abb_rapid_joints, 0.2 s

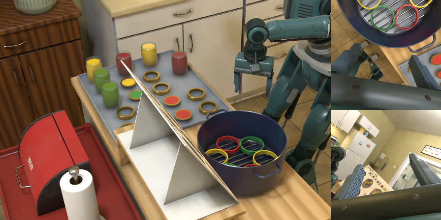R joints 94 38 -73 106 -28 -8 -106, 508 25 525, 42 83 38, 44 -55 71, 80. L joints 124 46 -124 78 -66 88 -110, 525 330 235, 1 0 -100, 71 -71 0, 87. Torso joints 431. Base. Camera 1271 1411 1141, -31 -74 -60, -91 41 -5
T_ROB_R: MoveAbsJ [94.4,38.4,-73.1,106.1,-27.8,-7.5,-105.7], vmax, fine, tool0;
T_ROB_R: g_MoveTo 80.0;
T_ROB_L: MoveAbsJ [124.5,45.7,-123.7,78.2,-66.0,87.7,-109.9], vmax, fine, tool0;
T_ROB_L: g_MoveTo 87.0;
Set_torso [430.6];
Set_base [0.0,0.0,0.0];

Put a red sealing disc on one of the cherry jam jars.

T_ROB_R: MoveAbsJ [99.0,38.6,-80.8,104.8,-16.2,-25.3,-102.9], vmax, fine, tool0;
T_ROB_L: MoveAbsJ [124.5,45.7,-123.7,78.3,-66.1,87.6,-109.8], vmax, fine, tool0;
